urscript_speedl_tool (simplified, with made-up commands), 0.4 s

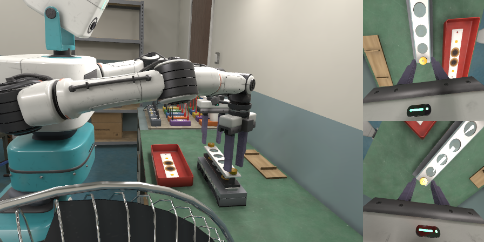R 184 350 794, 1 100 0, 73 -1 68, 50. L 139 354 1034, 0 100 -1, -97 0 -26, 50. Base. Camera 483, 1 26 97, 100 -5 0

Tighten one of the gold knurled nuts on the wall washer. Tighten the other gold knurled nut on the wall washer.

right: speedl(in_tool([0.040, -0.064, -0.082, 0.00, 0.02, -0.86]), a=5)
right: rq_move(155)
left: speedl(in_tool([-0.008, 0.073, -0.085, 0.00, 0.00, -0.25]), a=5)
left: rq_move(155)
set_base([0.000, 0.000, 0.000])
